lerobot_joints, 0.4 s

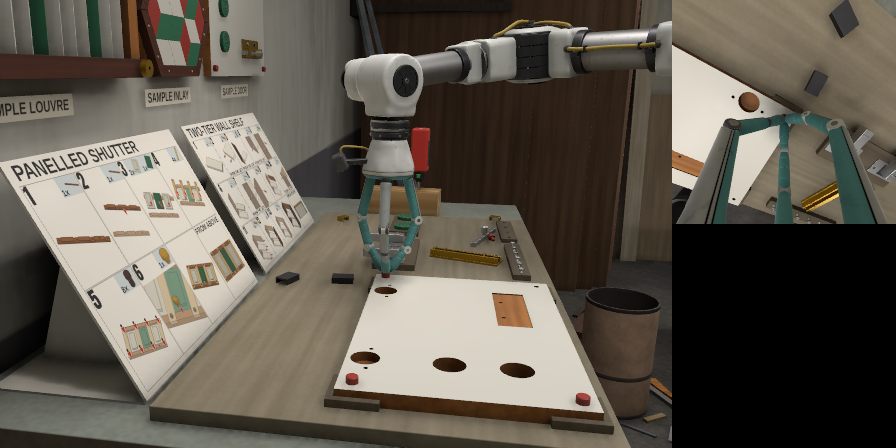R joints 90 69 -96 85 -90 83 -46, 528 -419 58, 0 0 -100, -45 -89 0, 1, tips 0 -5 200, 7 4 200, -7 4 200. Torso joints 377. Base. Camera 890 503 360, -28 -93 -23, -96 29 1
{"j1.pos": 90.0, "j2.pos": 68.5, "j3.pos": -95.9, "j4.pos": 85.4, "j5.pos": -90.3, "j6.pos": 82.7, "j7.pos": -46.0, "grip.pos": 1, "thumb_x.pos": 0.0, "thumb_y.pos": -4.8, "thumb_z.pos": 200.0, "index_x.pos": 6.8, "index_y.pos": 4.3, "index_z.pos": 199.6, "middle_x.pos": -6.5, "middle_y.pos": 4.2, "middle_z.pos": 199.7, "t1.pos": 376.8, "forward.pos": 0.0, "left.pos": 0.0, "turn_left.pos": 0.0}

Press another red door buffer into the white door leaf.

{"j1.pos": 89.1, "j2.pos": 68.6, "j3.pos": -96.1, "j4.pos": 85.3, "j5.pos": -90.5, "j6.pos": 81.7, "j7.pos": -46.1, "grip.pos": 0, "thumb_x.pos": 0.0, "thumb_y.pos": 2.5, "thumb_z.pos": 197.4, "index_x.pos": 0.2, "index_y.pos": 0.1, "index_z.pos": 197.0, "middle_x.pos": 1.1, "middle_y.pos": -0.1, "middle_z.pos": 197.2, "t1.pos": 376.8, "forward.pos": 0.0, "left.pos": 0.1, "turn_left.pos": 0.0}
